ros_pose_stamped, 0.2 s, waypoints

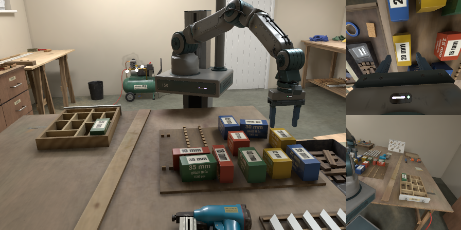R 465 534 106, 0 0 -100, 45 -89 0, 69. Base. Camera 1479 576 485, -86 -39 -34, -41 91 -3
pose: {position: {x: 0.4647, y: 0.5342, z: 0.1061}, orientation: {x: 0.973, y: 0.233, z: 0.000, w: 0.001}}
gripper: {position: 0.0687}
base: {forward: 0.0000, left: 0.0000, turn_left: 0.000}

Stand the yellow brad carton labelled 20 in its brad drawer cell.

pose: {position: {x: 0.4648, y: 0.5343, z: 0.1024}, orientation: {x: 0.973, y: 0.233, z: 0.000, w: 0.001}}
